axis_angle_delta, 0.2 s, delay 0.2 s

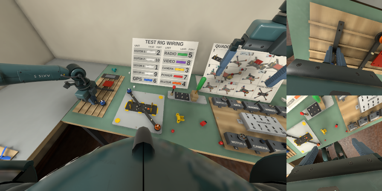R 330 -285 315, 0 -1 -100, -43 -90 1, 110. L 467 297 26, 1 0 -100, 98 -20 1, 13. Base. Head 0 48. Camera 108 0 478, 67 0 -74, 0 -100 0

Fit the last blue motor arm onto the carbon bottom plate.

right position: 0.0 0.0 0.0
left position: 0.0 -0.1 1.0; rotation: 0.00 0.00 -1.00 0.5; gripper: 0.0
base: 0.0 0.0 0.0
